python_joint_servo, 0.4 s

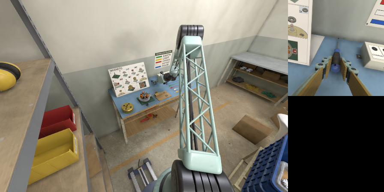R joints 37 59 89 107 32 41, 979 -508 29, 76 5 -64, 7 -100 0, 32. Torso joints 165. Base. Camera 55 168 745, 67 -37 -64, -49 -87 0
arm.servo_j([0.651, 1.038, 1.551, 1.869, 0.555, 0.714])
arm.gripper.move(0.032)
torso.move(0.165)
base.move(0.000, 0.000, 0.000)

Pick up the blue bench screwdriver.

arm.servo_j([0.681, 0.965, 1.638, 1.856, 0.575, 0.698])
arm.gripper.move(0.001)
